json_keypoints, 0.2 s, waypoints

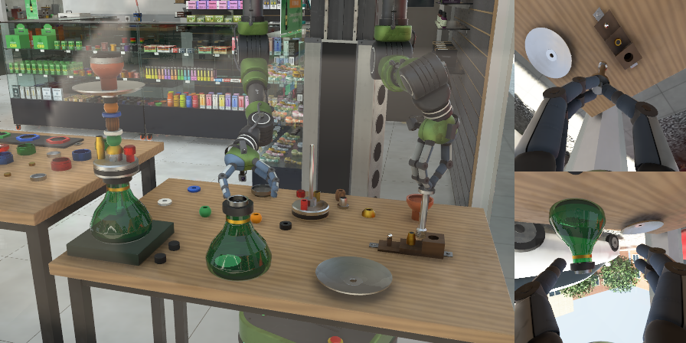R 467 36 835, 60 65 -47, -74 68 0, 101, tips 0 -60 145, 12 58 146, -12 58 146. L 336 421 897, 13 -4 -99, -87 47 -13, 4, tips 0 10 144, 12 -10 145, -12 -12 147. Base. Camera 1451 727 1277, -79 -54 -31, -56 83 0
{"right": {"points": [395.7, -42.0, 891.7, 511.9, -5.0, 835.2, 422.9, 76.6, 834.9], "thumb": [0.0, -59.5, 145.2], "index": [11.5, 58.4, 146.4], "middle": [-11.5, 58.2, 146.3]}, "left": {"points": [320.7, 426.3, 1016.3, 326.1, 426.9, 895.8, 346.6, 415.8, 899.0], "thumb": [0.0, 10.0, 144.1], "index": [11.5, -9.6, 145.4], "middle": [-11.5, -11.7, 146.5]}, "base": [0.0, 0.0, 0.000]}

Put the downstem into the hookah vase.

{"right": {"points": [395.8, -42.2, 891.6, 511.9, -5.2, 835.2, 422.9, 76.5, 834.9], "thumb": [0.0, -59.7, 144.9], "index": [11.5, 58.2, 146.5], "middle": [-11.5, 57.5, 146.0]}, "left": {"points": [368.1, 415.8, 1009.9, 392.7, 414.8, 892.0, 411.3, 410.3, 897.6], "thumb": [0.0, -3.5, 137.7], "index": [11.5, -0.5, 142.4], "middle": [-11.5, 1.4, 141.4]}, "base": [0.1, 0.1, 0.000]}
